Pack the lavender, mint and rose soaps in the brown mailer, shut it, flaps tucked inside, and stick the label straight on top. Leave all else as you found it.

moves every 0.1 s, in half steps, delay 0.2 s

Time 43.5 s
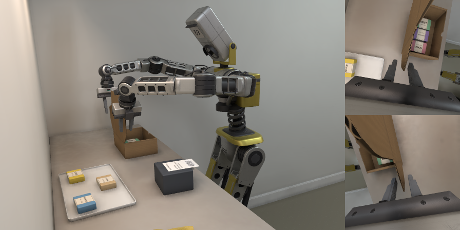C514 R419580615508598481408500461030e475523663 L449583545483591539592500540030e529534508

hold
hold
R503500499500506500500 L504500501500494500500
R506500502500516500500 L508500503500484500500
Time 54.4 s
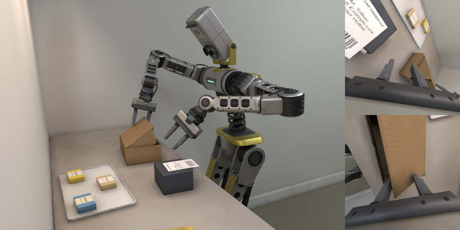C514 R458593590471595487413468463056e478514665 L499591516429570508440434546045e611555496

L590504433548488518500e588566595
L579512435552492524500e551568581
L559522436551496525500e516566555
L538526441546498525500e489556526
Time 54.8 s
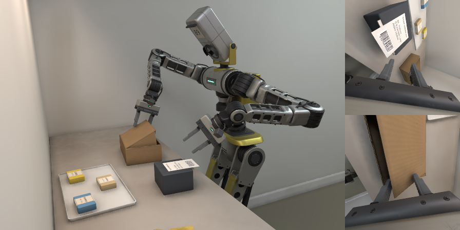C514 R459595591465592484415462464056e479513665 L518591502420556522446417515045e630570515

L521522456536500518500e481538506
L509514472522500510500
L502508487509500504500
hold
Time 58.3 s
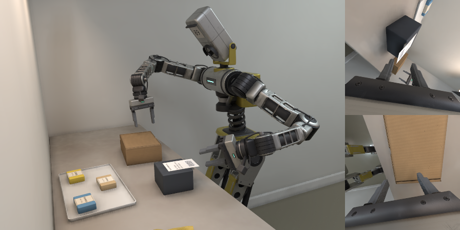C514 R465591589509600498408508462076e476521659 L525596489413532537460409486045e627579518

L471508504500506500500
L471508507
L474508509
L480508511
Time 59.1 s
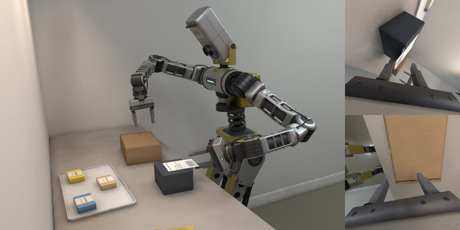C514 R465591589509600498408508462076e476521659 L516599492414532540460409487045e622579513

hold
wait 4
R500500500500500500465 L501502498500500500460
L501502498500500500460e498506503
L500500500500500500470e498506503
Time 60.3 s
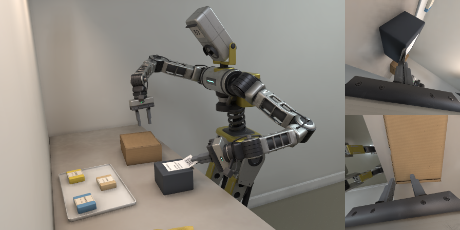C514 R465591589509600498407508463041e476521659 L517599492414532540460409487000e622579513

R479486481506552502500 L500478500
R477482477506560502500e513484467 L502470501
R474480477505562503500 L500464500
R474482477505564503500 L500458500
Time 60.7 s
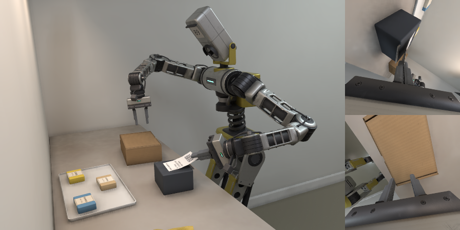C514 R460588585507600499400507498041e478519654 L517594492414532540460409487000e622577512

R475484476505564503500 L499452502e500488493
R475482476503562502500 L500456500e499492494
R474482477503562502500 L500464500e499492494
R474482477502564504500 L500478500e499494494
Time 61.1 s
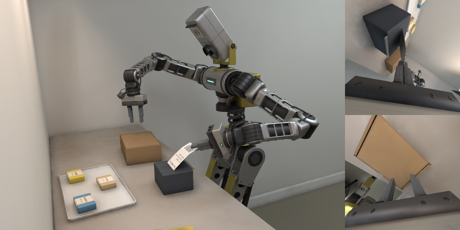C514 R455584580505600499410505544041e481518646 L516584492414532540460409487000e623575511

R475482476502564504500
R475482476502562504500 L500498500
R475482476502562504500
R478484480503556502500
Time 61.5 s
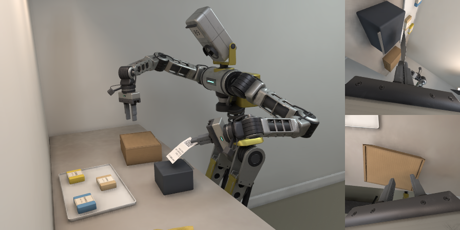C514 R449580575502600499441502581041e484518638 L517581492414532540460409487000e623574510

R483488486502544501500
R490494490501528503500
hold
hold
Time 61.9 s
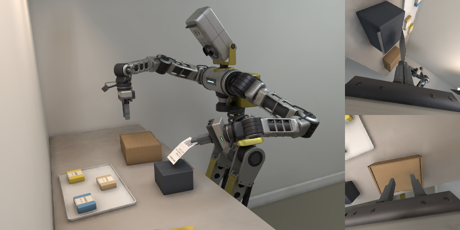C514 R446577572500600500471500596041e487521631 L516581492414532540460409487000e623574510

hold
L491500513499500497500
L478500531498502492500
L463500554496502485500e492472480
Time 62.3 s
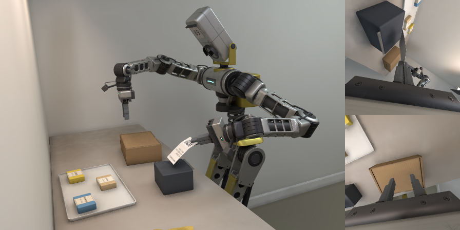C514 R446577572500600500472500596041e487521631 L516581493414533540459410487000e623573510

L450498572494500481500e484460470
L441496586495500479500e473446457
L439494592496502481500
L438490591499502484500
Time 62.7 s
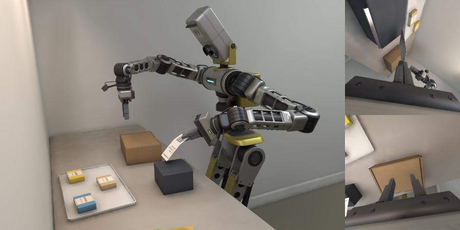C514 R446577572500600500472500596041e487521631 L506581508420545539448415491000e619565504

L438488591499500487500
L438490591501500491500
L436492592
L435494591503500499500
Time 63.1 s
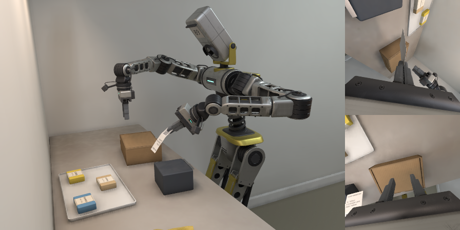C514 R446577572500600500472500596041e487521631 L492579528425553539439421492000e604549492

L432496592506500502500e383448480
L432502592509500504500
L433508590508500506500
L435508584507500507500e391520507
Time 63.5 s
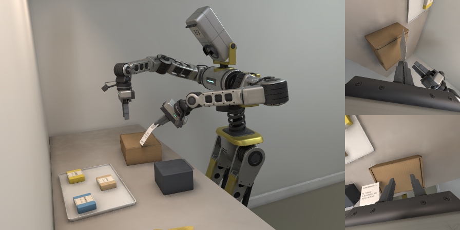C514 R446577572500600500472500596041e487521631 L478579549425551542440421490000e579537488

L439510577509500508500e404550512
Re498502499 L453510555507498507500e432554514
L467506533504498505500e457544514
R500500500 L484502513
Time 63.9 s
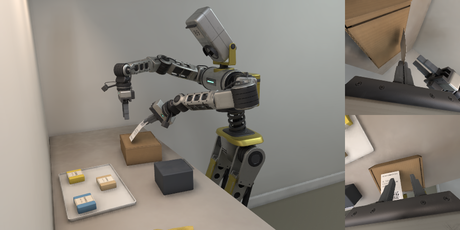C514 R445577572500600500471500596041e487521631 L466581566423545546444419486000e559544491

L493502500
L498500496
hold
hold
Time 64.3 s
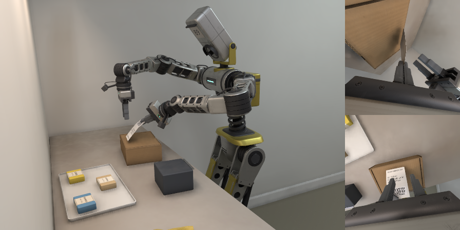C514 R445577572500600500472500596041e487521631 L464581568423544546445418485000e556547492

hold
L502508501
R501502498 L503516502
R502510494 L507524505e507534500
R506522487 L511530505e512544501
R509536480 L515534503e513540502
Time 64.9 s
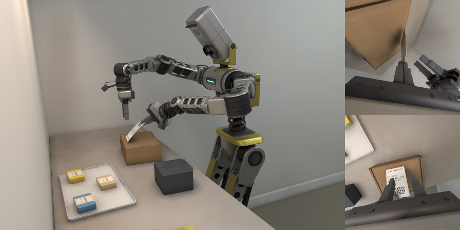C514 R446577572500600500472500596041e487522631 L464583568423544545445418485000e557551492

R513546475 L517532504e515536503
R514552476 L515532506e518540502
R511552481 L514532505e513536506
R508554488 L511528505e512528504
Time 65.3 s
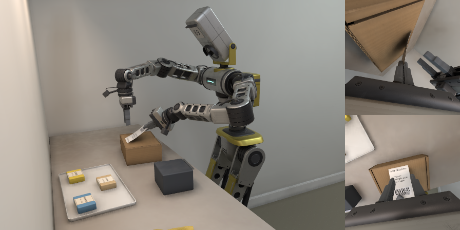C514 R448585567500600500471500596041e488527627 L467590569423544545445418485000e560560492

R505552496 L508518503e509520504
R504548501 L503510502
R503540502
R502528501
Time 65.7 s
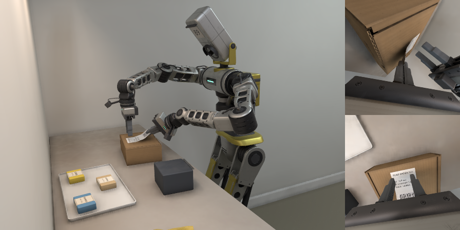C514 R449597565500600500471500596041e487532626 L470596570423544545445418485000e562564493

R499516502 L500500500
hold
hold
L500500500500500500516
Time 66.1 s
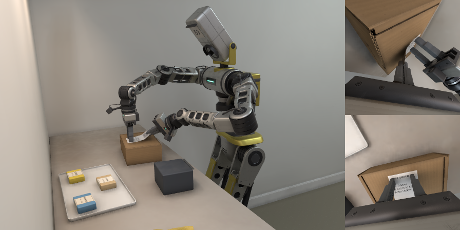C514 R450602565500600500472500596041e487534626 L470596570422544545445418485000e562564493

hold
hold
hold
hold
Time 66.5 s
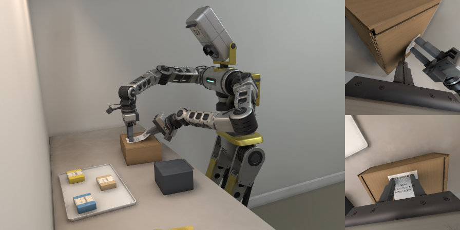C514 R450602565500600500472500596041e487534626 L470596570422544545445418485000e562564493

hold
hold
hold
L505498496
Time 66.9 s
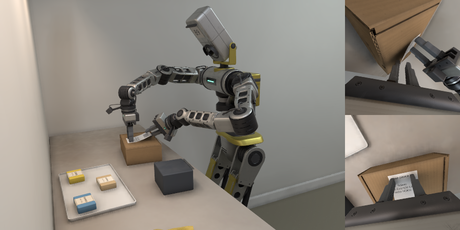C514 R450602565500600500472500596041e487534626 L470596570422544545445418485016e562564493

L514492490e521500495
R497504501 L525486485e535498492
R497502501 L534482479e546492490
R508494503 L536480472e552480487
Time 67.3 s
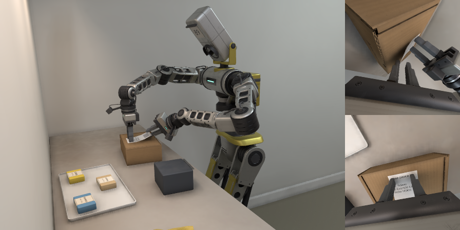C514 R450602565500600500472500596041e487534626 L472594569422544545445418485016e566564492

R524480507 L535480463e557472488
R536482511 L527484460e554468489
R543500512 L519490462
R534516511e489490524 L509496472
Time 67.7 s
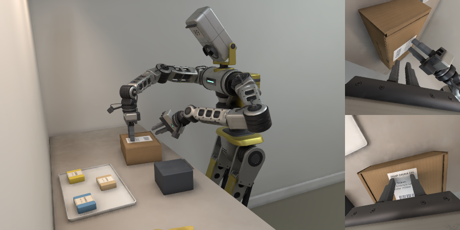C514 R453599566500600500472500596041e485528630 L479590562422544545445418485016e578558489

R515520506 L502498487
R504516501
L500500500
hold
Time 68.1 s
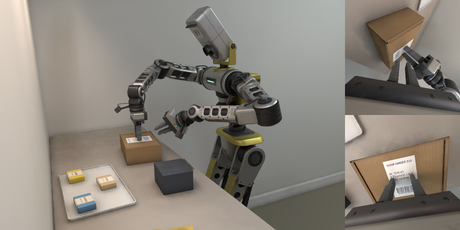C514 R459602568500600500472500596041e484527633 L481589557422544545445418485016e581555489

hold
R500500500 L505490479
R503496502 L512478457
R515488506 L518470442
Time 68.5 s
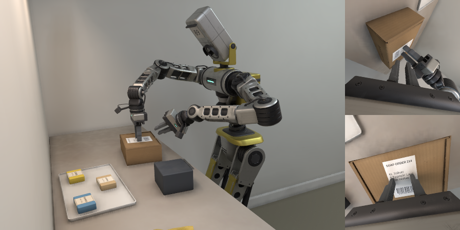C514 R459602568500600500472500596041e484527633 L482588556423544545445418485016e582554489

R529482508 L520468439
R535490509 L518468439
R538506512 L515472447
R529516510 L509480465
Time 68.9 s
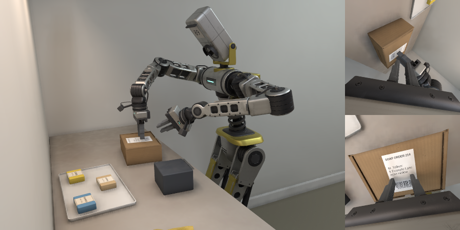C514 R464600569500600500471500596041e484523635 L486582542422544545445418485016e594545489

R514520505 L503490485
R502514501
R500508500
L500502500
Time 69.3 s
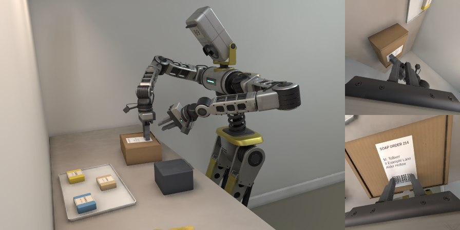C514 R468602571500600500472500596041e483522637 L487579538422544545445418485016e597543490

hold
R500506500501500498519 L500500500501500498540
R500498500 L500498500501500498540
R500486500 L500494500500500500532
R496462512 L500488500
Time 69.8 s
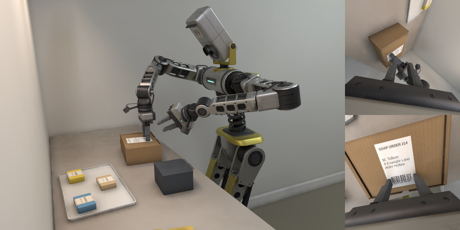C514 R468602571500600500472500596060e483522637 L487579538423544545444418485056e597543490

R491438530 L500480500
R485426550 L500476500
R479426566 L500474500
R481440562 L500478500
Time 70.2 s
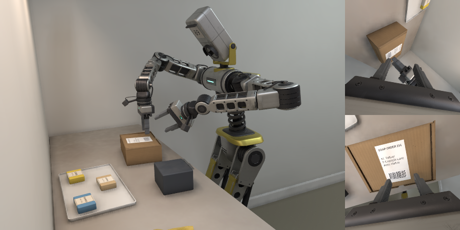C514 R466591577500600500472500596060e483515644 L487575538423544545445418485060e598542490

R487458547 L499486502
R493476524 L500494500
L500498500
R499500502
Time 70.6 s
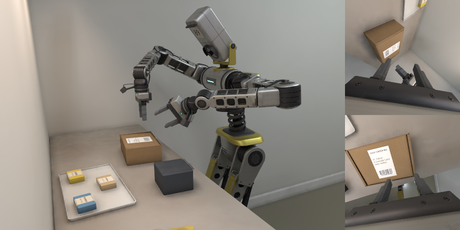C514 R463581587500600500472500596060e482509655 L487572538423544545444418485060e598542490

R500502500
hold
L500500500
hold
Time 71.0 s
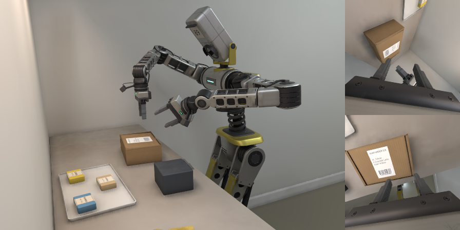C514 R463581587500600500471500596060e482509655 L487571538423544545445418485060e598542490

hold
hold
hold
hold
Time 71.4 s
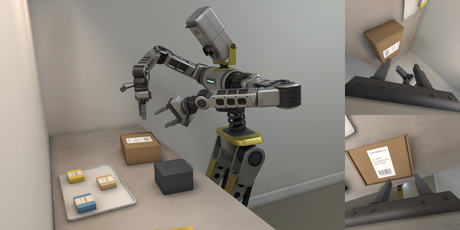C514 R463581587500600500472500596060e482509655 L487571538423544545445418485060e598542490

done
